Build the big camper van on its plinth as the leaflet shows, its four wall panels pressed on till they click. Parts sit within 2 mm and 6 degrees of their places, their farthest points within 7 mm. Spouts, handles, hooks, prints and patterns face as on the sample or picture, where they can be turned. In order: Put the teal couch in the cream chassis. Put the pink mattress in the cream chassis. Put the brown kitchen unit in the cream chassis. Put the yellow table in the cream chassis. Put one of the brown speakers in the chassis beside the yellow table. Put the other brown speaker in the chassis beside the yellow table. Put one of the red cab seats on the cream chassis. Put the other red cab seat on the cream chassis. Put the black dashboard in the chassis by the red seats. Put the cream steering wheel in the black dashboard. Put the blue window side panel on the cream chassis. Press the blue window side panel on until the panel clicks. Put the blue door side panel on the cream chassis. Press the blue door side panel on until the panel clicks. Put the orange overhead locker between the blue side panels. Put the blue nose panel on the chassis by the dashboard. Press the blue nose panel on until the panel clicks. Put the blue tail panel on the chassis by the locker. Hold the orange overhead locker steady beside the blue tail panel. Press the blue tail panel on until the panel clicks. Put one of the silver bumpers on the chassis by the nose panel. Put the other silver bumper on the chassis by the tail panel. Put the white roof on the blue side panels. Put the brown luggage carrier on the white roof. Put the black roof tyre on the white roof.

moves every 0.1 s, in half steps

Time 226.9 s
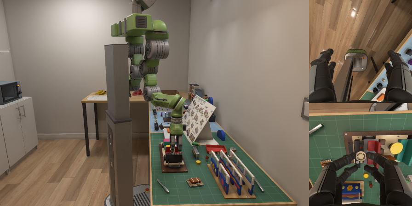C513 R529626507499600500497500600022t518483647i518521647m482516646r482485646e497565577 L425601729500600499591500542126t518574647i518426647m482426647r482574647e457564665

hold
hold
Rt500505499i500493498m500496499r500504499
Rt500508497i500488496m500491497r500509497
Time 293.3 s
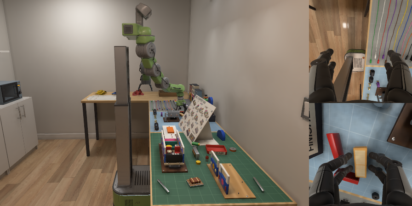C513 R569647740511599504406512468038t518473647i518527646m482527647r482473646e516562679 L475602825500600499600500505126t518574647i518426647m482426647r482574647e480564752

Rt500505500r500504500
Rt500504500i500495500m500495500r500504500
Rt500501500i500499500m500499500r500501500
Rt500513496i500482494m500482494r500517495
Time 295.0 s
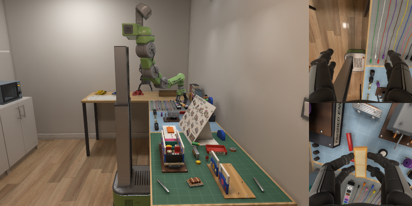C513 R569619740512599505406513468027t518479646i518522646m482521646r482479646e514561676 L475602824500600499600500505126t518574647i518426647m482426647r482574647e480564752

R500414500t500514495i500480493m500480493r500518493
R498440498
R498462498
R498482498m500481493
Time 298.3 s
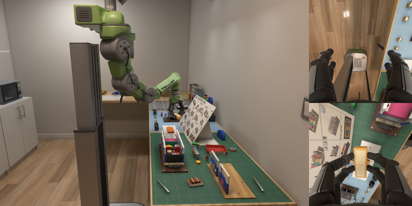C513 R540607597512599504406512468027t518479646i518522646m482521646r482479646e486558535 L446601681500600499600500504126t518574647i518426647m482426647r482574647e451564610

B486441500
B487445500
B488449500
B489453500
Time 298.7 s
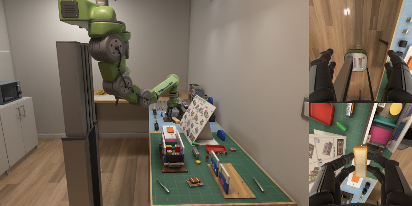C513 R535607573511599504406512468027t518479646i518522646m482521646r482479646e481558510 L441601657500600499600500505126t518574647i518426647m482426647r482574647e446564585

B490458500
B491462500
B492468500
B494473500
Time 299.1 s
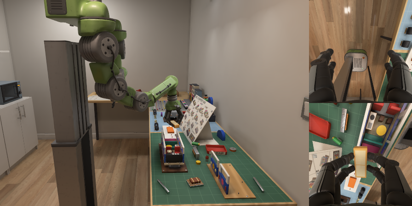C513 R532607556511599504406512468027t518479646i518522646m482521646r482479646e478558493 L438601640500600499600500505126t518574647i518426647m482426647r482574647e443564569

B495479500
B496485500
B498492500
hold
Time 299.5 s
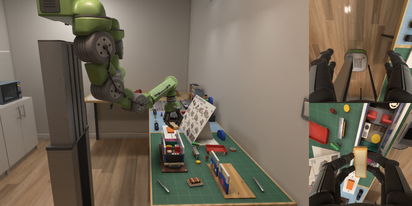C513 R530607548511599504406512468027t518479646i518522646m482521646r482479646e476558487 L437601633500600500600500505126t518574647i518426647m482426647r482574647e441564562

hold
hold
hold
hold
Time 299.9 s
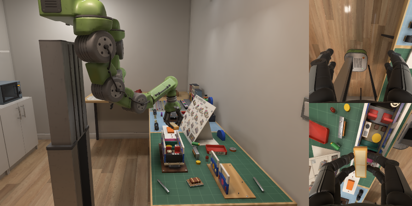C513 R530607550511599504406512468027t518479646i518522646m482521646r482479646e476558487 L437602634500600499600500505126t518574647i518426647m482426647r482574647e442564562

hold
hold
hold
hold
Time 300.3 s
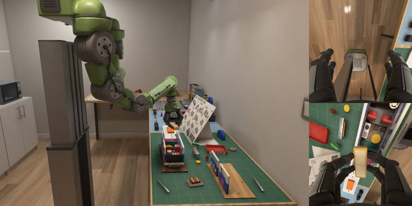C513 R530607549511599504406512468027t518479646i518522646m482521646r482479646e476558486 L437601634500600499600500505126t518574647i518426647m482426647r482574647e442564561

R498498500500498500500
R496498504500488500500
R494498508500474500500
R495496512500456500500
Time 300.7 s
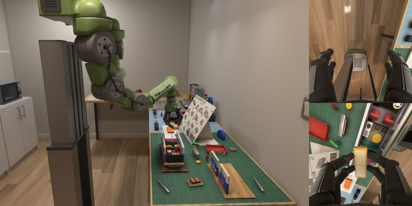C513 R530607550511599505409512460027t518479646i518522646m482521646r482479646e476557487 L437602634500600499600500505126t518574647i518426647m482426647r482574647e442564561

R493494516500444500500
R493496516500438500500
R493496516500436500500
R495498516500436500500
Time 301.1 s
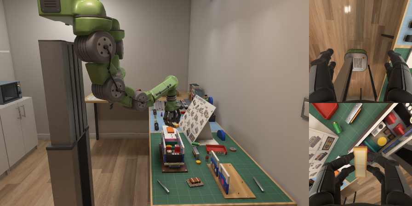C513 R529607554508599508436511424027t518479646i518522646m482521646r482479646e477555488 L437602634500600499600500505126t518574647i518426647m482426647r482574647e442564561

R493496516500436500500
R493498514500436500500
R493498516500438500500
R493502518500440500500
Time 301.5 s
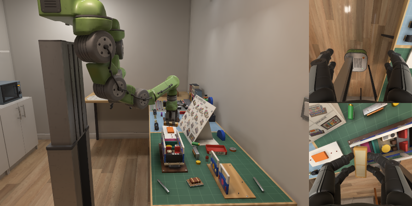C513 R528606559503599510478511403027t518479646i518522646m482521646r482479646e479552491 L437602634500600499600500505126t518574647i518426647m482426647r482574647e442564561

R493508516500444500500
R495516510502464500500
R498522502
R500518498
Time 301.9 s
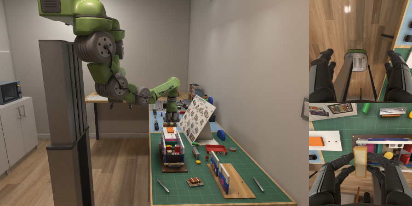C513 R527610562500599511505511401027t518479646i518522646m482521646r482479646e480551493 L437602634500600499600500505126t518574647i518426647m482426647r482574647e442564561

R498512496
hold
hold
hold
hold
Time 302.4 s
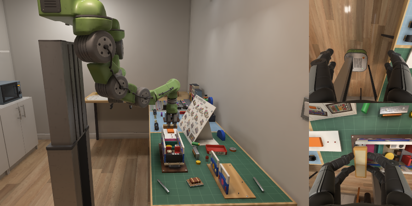C513 R527612561500599511504511401027t518479646i518522646m482521646r482479646e480552493 L437602634500600499600500505126t518574647i518426647m482426647r482574647e442564561

hold
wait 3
R498512498498500500500
R498526498
R498526498
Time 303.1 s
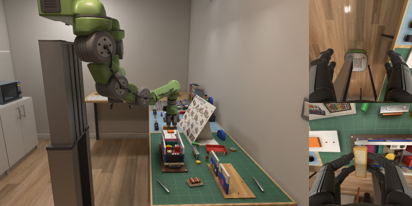C513 R527615561499599510504510401027t518479646i518522646m482521646r482479646e481552493 L437602634500600499600500505126t518574647i518426647m482426647r482574647e442564561

R498518498
R498514498
R498512498
R498510496
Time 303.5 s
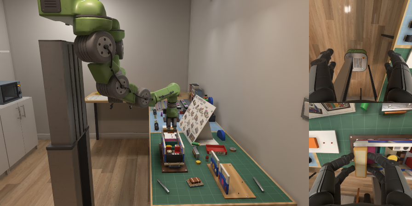C513 R527618562500599510504510401027t518479646i518522646m482521646r482479646e481553493 L437602634500600499600500505126t518574647i518426647m482426647r482574647e442564561

R498512496
R498512498
R498512498
R498512498
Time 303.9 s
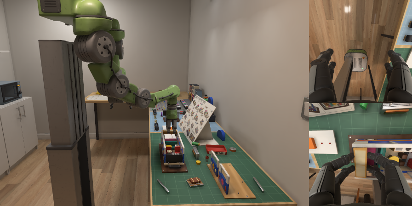C513 R527621561499599510504510401027t518479646i518522646m482521646r482479646e481553493 L437602634500600499600500505126t518574647i518426647m482426647r482574647e442564561

R498510498
R498508498
R500508498
hold
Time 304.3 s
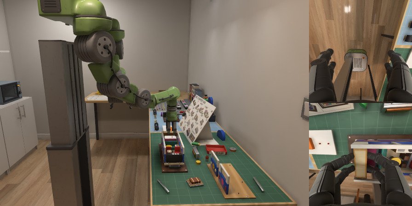C513 R527624561500599510504510401027t518479646i518522646m482521646r482479646e481553493 L437602634500600499600500505126t518574647i518426647m482426647r482574647e442564561

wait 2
Rt500507498i500490497m500490497r500509497
Rt500501500i500499500m500499500r500501500
Rt500499500i500501500m500501500r500499500
Rt500498500i500501500m500501500r500499500
Rt500498500i500502500m500502500r500498500
R498500498t500498500i500502500m500502500r500498500
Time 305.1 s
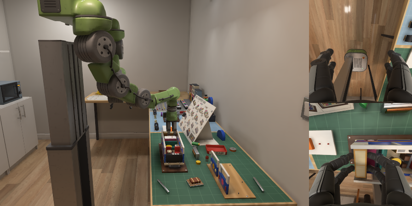C513 R527624561500599510504510401032t518476647i518524646m482524646r482476646e481553493 L437602634500600499600500505126t518574647i518426647m482426647r482574647e442564561

Rt500497500i500504500m500504500r500497500
Rt500497500i500503500
Rt500497500m500503500r500497500
Ri500501500
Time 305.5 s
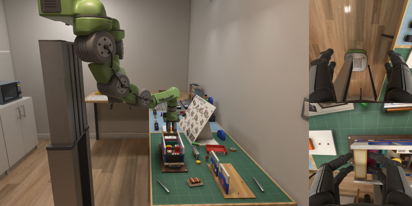C513 R527624561500599510504510401038t518473647i518527646m482527646r482473646e481553493 L437602634500600499600500505126t518574647i518426647m482426647r482574647e442564561

R498490496i500501500
R498476496
R498468498
R498468498
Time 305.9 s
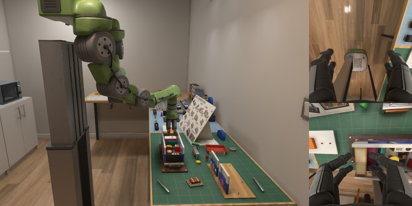C513 R527620561500599511504511401040t518472647i518528646m482528646r482472646e480553493 L437602634500600499600500505126t518574647i518426647m482426647r482574647e442564561

R498478498
R500488498
hold
hold
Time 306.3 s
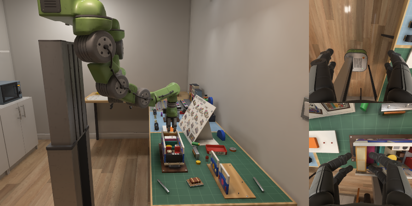C513 R527617561500599510504510401040t518472647i518528646m482528646r482472646e480553493 L437602634500600499600500505126t518574647i518426647m482426647r482574647e442564561

R502480494500504500500t500497500i500503500m500503500r500497500
R509464483500512500500t500491500i500509500m500509500r500491500
R531460454498528500500t500491500i500509500m500509500r500491500
R551472421496542500500i500507500m500507500
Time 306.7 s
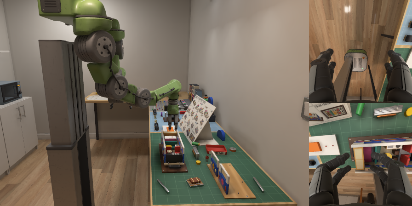C513 R530612557501600510494510401054t518465647i518535647m482535646r482465646e481553491 L437602634500600499600500505126t518574647i518426647m482426647r482574647e442564561

R564484404496552500500
R570494398496560502500
R570498400496566502500
R570498402494568502500
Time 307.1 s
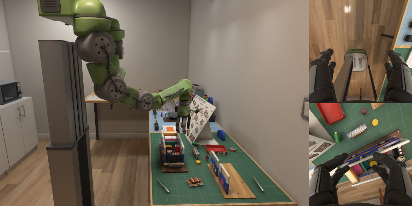C513 R545610536503600507452507412059t518463647i518538646m482538646r482463646e485555481 L437601634500600499600500505126t518574647i518426647m482426647r482574647e442564561

R568498404494568502500
R566498404496568502500
R566498402496568502500
R568500400496566504500
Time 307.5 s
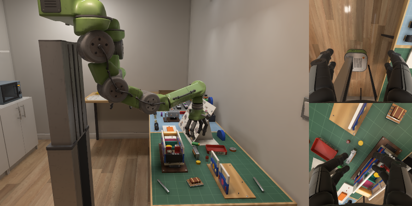C513 R560610515503600502415503447059t518462647i518538646m482538646r482463646e492554475 L437602634500600499600500505126t518574647i518426647m482426647r482574647e441564562

R570500400496562504500
R568504404498558502500
R559518416498548500500
R544534433498536500500
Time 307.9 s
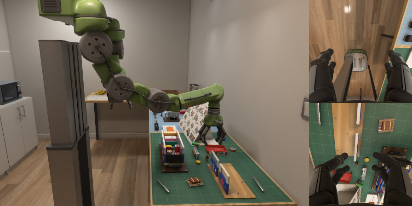C513 R575612495500600500401500487059t518462647i518538646m482538646r482463646e502550468 L437602634500600499600500505126t518574647i518426647m482426647r482574647e441564562

R524538462498520500500
R507530488500508500500
R498516498
hold
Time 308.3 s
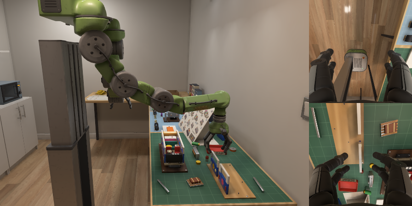C513 R579618490499600500400499497059t518462647i518538646m482538646r482463646e506549467 L437602634500600499600500505126t518574647i518426647m482426647r482574647e441564562

hold
hold
R500520498t500503500i500497500m500497500r500502500
R500540500t500505500i500495500m500495500r500505500
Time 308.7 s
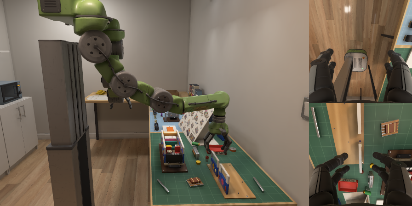C513 R579620490500600500400500497058t518463647i518537646m482537646r482463646e506550467 L437602634500600499600500505126t518574647i518426647m482426647r482574647e441564562

R500542500t500505500
R500532498500500498500t500505500i500495500m500495500r500505500
R498518498t500505500i500495500m500495500r500504500
Rt500505500i500495500m500495500r500504500
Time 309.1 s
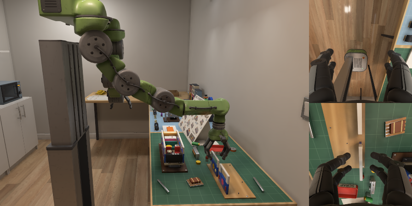C513 R579628491500600499400500497046t518469647i518532647m482531647r482468646e507550467 L437602634500600499600500505126t518574647i518426647m482426647r482574647e441564562

Rt500505500i500495500m500495500r500504500
Rt500505500i500495500m500495500r500504500
Rt500505500i500495500m500495500r500504500
Rt500505500i500495500m500495500r500504500
